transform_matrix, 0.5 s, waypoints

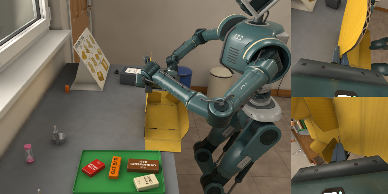R 362 -143 44, 6 70 -72, 2 -72 -70, 0. L 494 97 194, 1 -71 -71, -100 3 -5, 3. Base. Camera 532 1256 761, -2 -89 -46, -100 0 4
right matrix: 0.998 0.021 0.060 0.362 -0.027 -0.718 0.695 -0.143 0.057 -0.695 -0.716 0.044; gripper: 0.000
left matrix: -0.059 -0.998 0.011 0.494 -0.704 0.034 -0.709 0.097 0.707 -0.050 -0.705 0.194; gripper: 0.003
base: 0.000 0.000 0.000

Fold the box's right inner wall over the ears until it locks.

right matrix: 0.989 0.060 0.132 0.335 -0.030 -0.803 0.595 -0.274 0.142 -0.593 -0.793 0.036
left matrix: -0.047 -0.999 0.006 0.489 -0.702 0.029 -0.712 0.097 0.711 -0.038 -0.702 0.187; gripper: 0.000
